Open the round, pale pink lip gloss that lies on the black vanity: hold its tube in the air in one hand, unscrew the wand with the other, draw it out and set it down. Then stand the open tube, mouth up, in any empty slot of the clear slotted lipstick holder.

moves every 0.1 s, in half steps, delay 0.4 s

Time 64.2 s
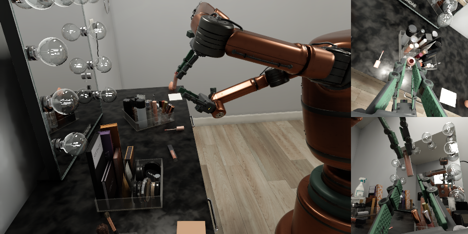C525 R510609549433443452459475588040e631606587 L502581539440580498473482595018e529531456

L454544510492476489500
L467546507494484495500
L481548506
L490552506500496500500
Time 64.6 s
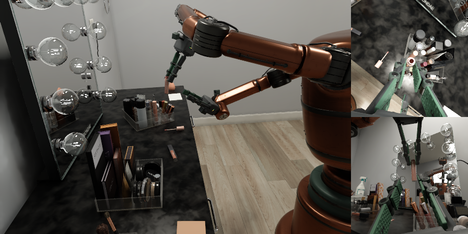C525 R513613551433443453459475588040e634607590 L490587541454586478450495586018e529535470

L493550505
L495546504
L495536504
L499524502
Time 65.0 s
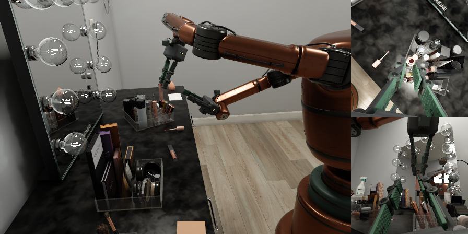C525 R513613552433443452459475588040e634607590 L484595542460587471442500581018e529540477

L499512502
hold
L502502501
hold
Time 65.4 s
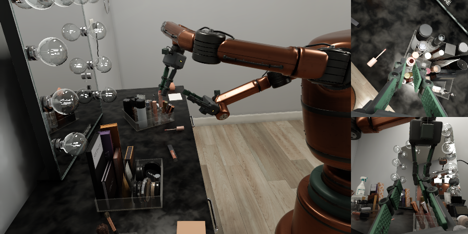C525 R513613552433443452459475588040e634607590 L483603543460587471441500581018e529543477

hold
hold
L500500500
L499504502
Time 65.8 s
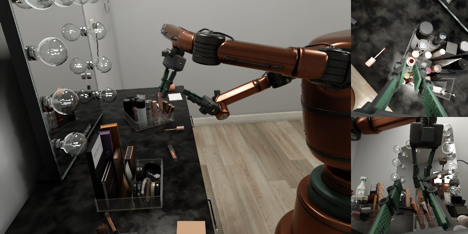C525 R513613551433443452459475588040e634607590 L483604543460587471441500581018e529544477

L496510503
L495512504
L496512503
L499512502
L498512499
L497510496
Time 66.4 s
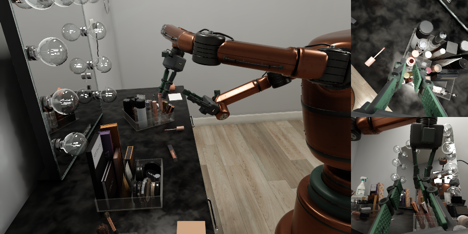C525 R513613551433443452459475588040e634607589 L482606543460587471441500581018e529545478

L496508495
L494506495
L493506496
L495508497
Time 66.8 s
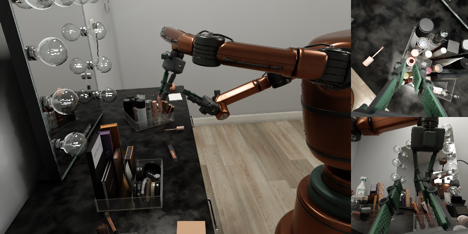C525 R513613551433443452459475588040e634607590 L482608544460587471441500581018e529546478

L498510499
L500512500
L500512500
L502512501
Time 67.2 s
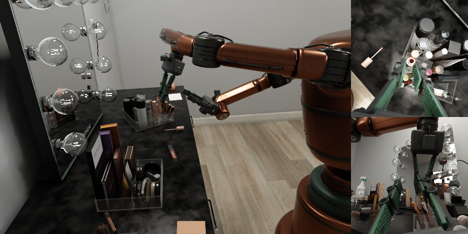C525 R513613551433443452459475588040e634607590 L481609543460587471441500581018e528546478

L503512499
L504512500
L504512502
L502512501
